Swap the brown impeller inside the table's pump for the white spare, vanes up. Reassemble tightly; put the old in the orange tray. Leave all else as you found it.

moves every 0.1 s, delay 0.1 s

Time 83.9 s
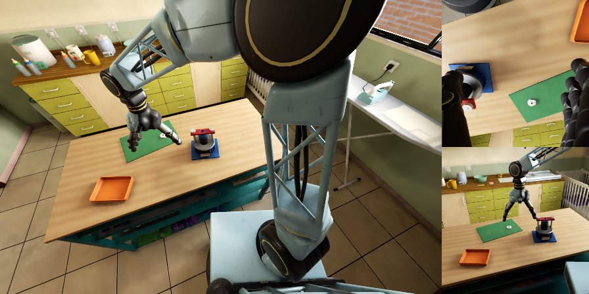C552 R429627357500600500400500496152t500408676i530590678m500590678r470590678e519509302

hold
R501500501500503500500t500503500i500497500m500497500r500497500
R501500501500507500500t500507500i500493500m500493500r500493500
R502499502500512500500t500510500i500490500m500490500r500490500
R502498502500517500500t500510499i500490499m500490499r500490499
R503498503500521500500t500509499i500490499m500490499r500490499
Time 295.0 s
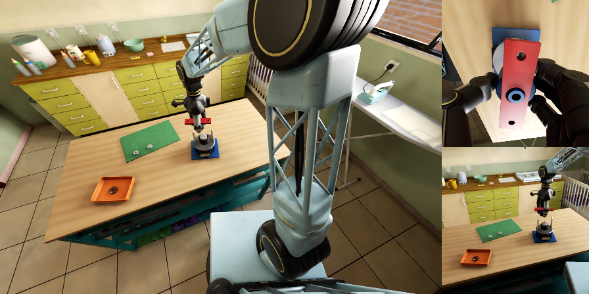C552 R470640396499600500488500599048t500463675i530517678m500535678r470517678e524511312

R507500502
hold
hold
hold
hold
R500503499500497500500
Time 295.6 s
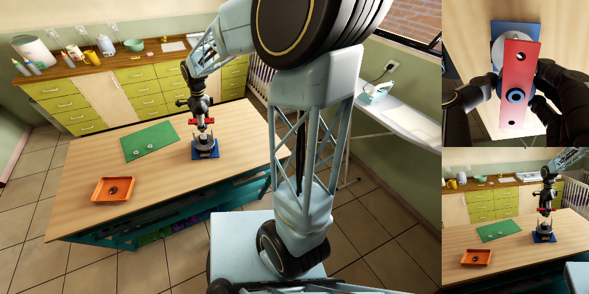C552 R473640397500600500488500599048t500463675i530517678m500535678r470517678e525511313

R500509499500495500500
R500517499500496500500
R500522500500497500500
R500523499
R501519500
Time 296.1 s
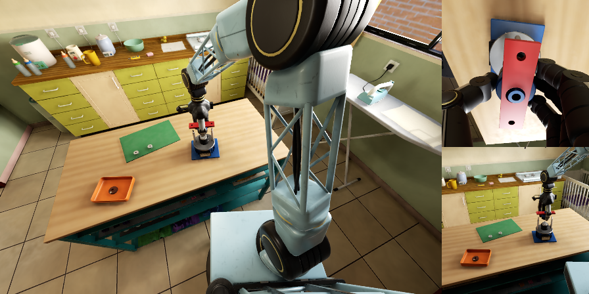C552 R473648397500600500482500598048t500463675i530517678m500535678r470517678e524513316

R501513500
R500508500
R500506500
R500504499
R501502500
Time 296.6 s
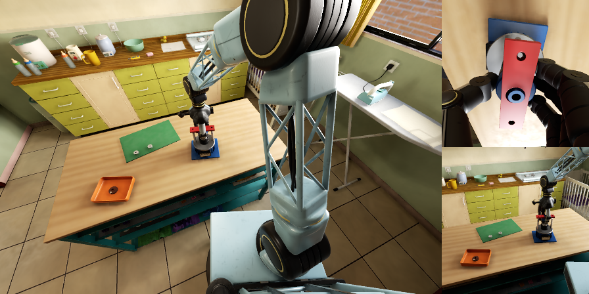C552 R473655397500600500482500598048t500463675i530517678m500535678r470517678e523515319

hold
hold
hold
R500501499
R500505499
R500507500
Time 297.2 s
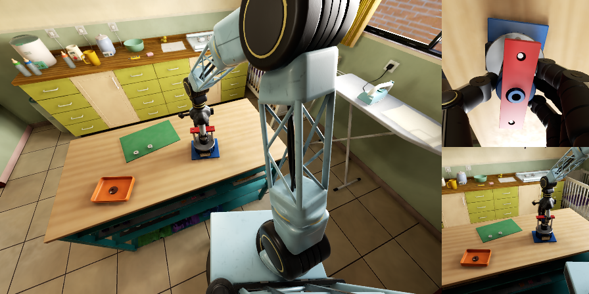C552 R473656397500600500482500598048t500463675i530517678m500535678r470517678e522515320

R500507500
R500506500
R500505499
hold
R501500500
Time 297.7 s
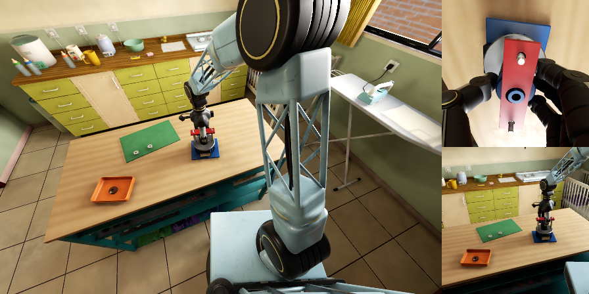C552 R473660397500600500482500598048t500463675i530516678m500535678r470517678e521516322

hold
hold
R500499500t500520495i500491497m500490498r500489496
Rt500508498i500496499m500496499r500495498
Rt500499500i500501500m500501500r500501500
hold
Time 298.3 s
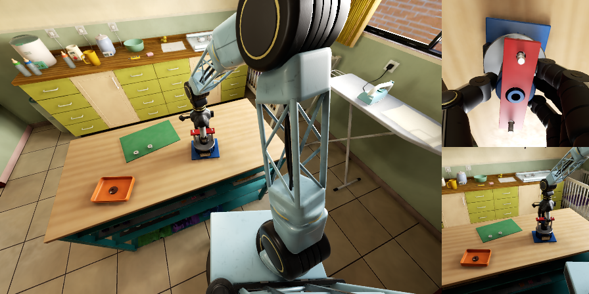C552 R473660397500600500482500598050t500463675i530517678m500535678r470517678e521516322

Rm500501500
Rt500500499i500501500m500501500r500501500
R500499500t500498500i500502500m500502500r500502500
Rt500494500i500508500m500506500r500508500
Rt500490500i500517499m500509500r500516499
R500499499t500490500i500523499m500509500r500521499
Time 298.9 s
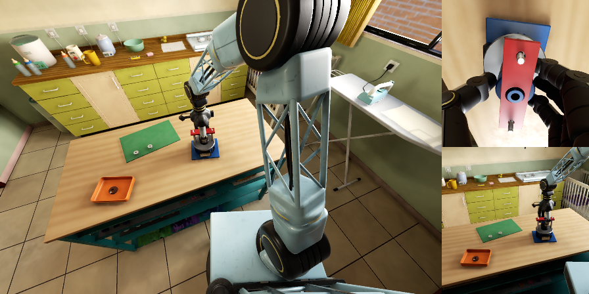C552 R473659397500600500482500598059t500458675i530523678m500540678r470523678e521516322

Rt500494500i500518500r500517500
Rt500498500m500502500
Rt500501500i500503500m500499500
Rm500498500r500501500
Rt500503500m500497500
Rm500497500
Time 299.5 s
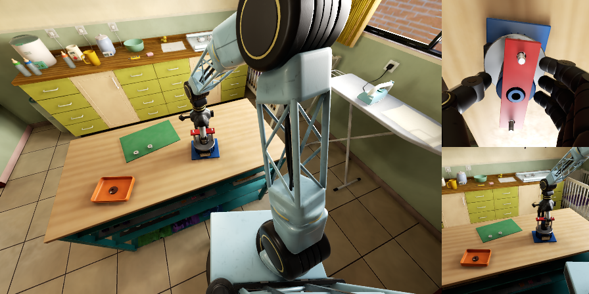C552 R473659397500600500482500598070t500452675i530543677m500545678r470543678e521516322

R501498500t500501500i500499500m500499500r500498500
R501493500t500504500i500495500m500496500r500495500
R500486500t500507500i500492500m500493500r500492500
R500476500t500510500i500490500m500490500r500490500
R500467500t500512500i500490500m500489500r500490500
R500465500t500511500i500496500m500495500r500495500
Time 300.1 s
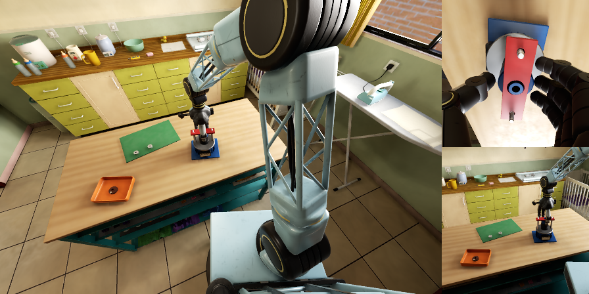C552 R473654397500600500482500598056t500459675i530536678m500538678r470535678e523515319

R499470500t500504500i500496500m500495500r500496500
R493480500500498500500t500504500m500496500
R485489499500495500500t500504499m500497499r500497499
R472494498500490500500t500500501i500500501m500499500r500499500
R461497496499487500500t500501500m500499500r500499500
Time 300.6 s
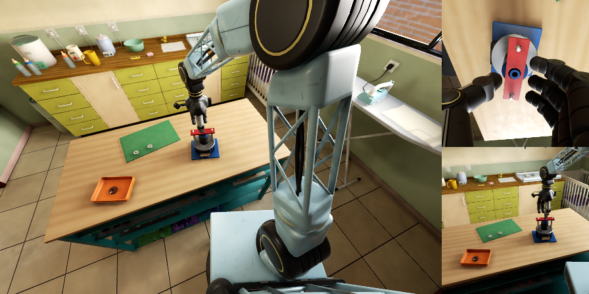C552 R470641397500600501478499598038t500468675i530529677m500529678r470528678e525512313

R451499495500485500500t500509498i500496499m500495499r500495499
R446502495500484500500t500501500i500499500m500500501r500501500
R443504495500483500500m500500501
R443505496500483500500r500503501
R443507495500483500500
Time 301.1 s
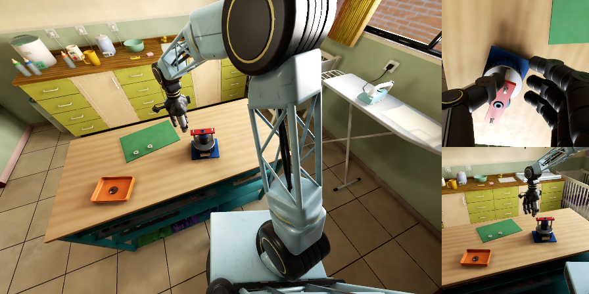C552 R445641395500600500453500588033t500471675i530528678m500528678r470527677e515517320

R444508494500484501500
R444511495500484501500
R445513495501484501500
R445516495501483501500
R446517495500483501500
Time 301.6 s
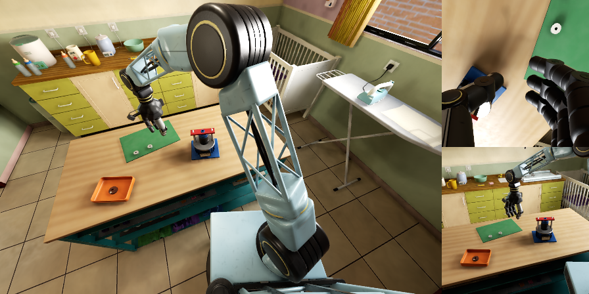C552 R416646392501600500429501571035t500470676i530528678m500528678r470529678e500528329

R448520496500484500500
R449524495500484501500
R451528495501483501500
R454531496501483501500
R457536496501484501500
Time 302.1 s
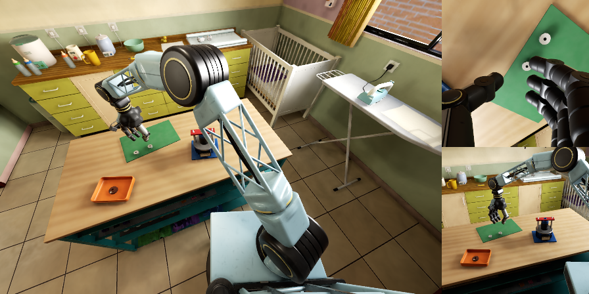C552 R389657389501600499411501546035t500470676i530528678m500528678r470529678e482545336

R462540497500484501500
R472539498500484501500
R481535499501486501500
R489525499501490501500
R495516499501494501500
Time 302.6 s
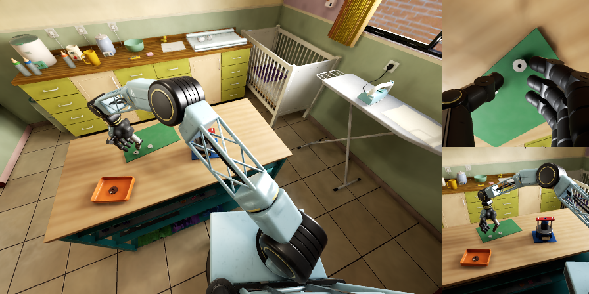C552 R371676388501600500402501519035t500470676i530528678m500528678r470529678e468565341

R499508501
R500502500
R501499500500500500500
hold
hold
R501504499e502503504
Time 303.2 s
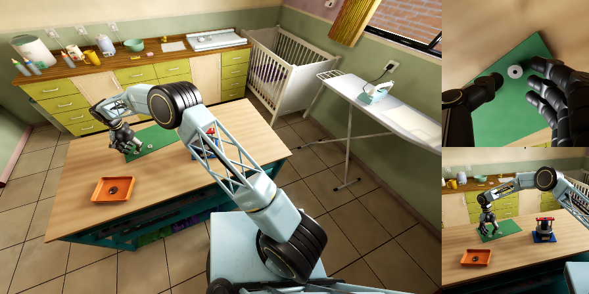C552 R369681388500600500401500514035t500470676i530528678m500528678r470529678e466567341

R501509499e501504504
R502515499
R501517499t500501500i500498500m500498500r500498500
R501515499t500501500i500499500m500499500r500499500
R500509501t500504499i500498499m500497499r500498499
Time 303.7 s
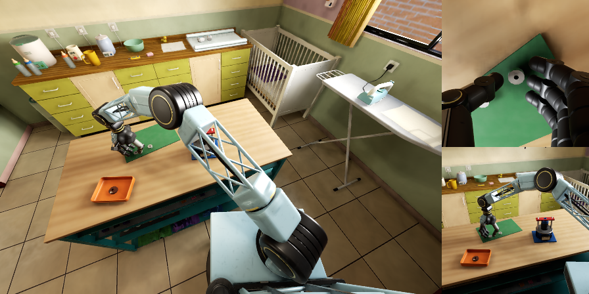C552 R370686387500600500401500514034t500470676i530528678m500528678r470528678e466570343

R500503500t500501500i500499500m500498500r500498500
Rm500499500r500499500
R501500500t500503500i500498500m500498500r500498500
Rt500507498i500496499m500496499r500496499
Rt500511497i500494498m500494498r500494498
